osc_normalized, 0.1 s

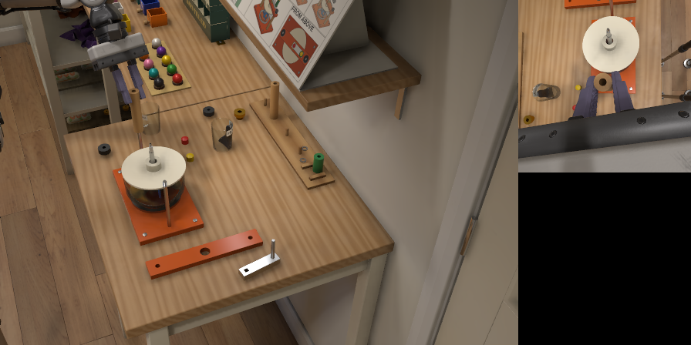R 565 106 215, 10 -57 -82, -98 -19 1, 21. Base. Camera 344 -1037 1028, 30 68 -67, 92 -40 2

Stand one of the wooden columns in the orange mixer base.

[0.001, -0.002, -0.038, 0.000, 0.000, 0.000, 0.99, 0.000, 0.000, 0.000]
